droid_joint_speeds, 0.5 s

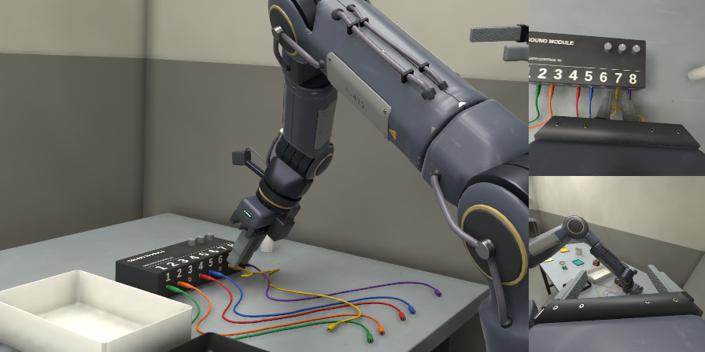R joints 0 13 6 107 75 61 50, 453 -14 404, 21 97 -8, 96 -19 22, 110. L joints 8 55 9 77 -74 42 -97, 665 283 41, 41 30 -86, 59 -81 0, 17. Torso joints 501. Camera -393 596 371, 94 -31 -17, -30 -95 5

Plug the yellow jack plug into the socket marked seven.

[0.00, 0.00, 0.00, 0.00, 0.00, 0.00, 0.00, 0.00, -0.23, -0.32, -0.06, 0.40, -0.11, 0.10, 0.35, 0.84, 0.000]
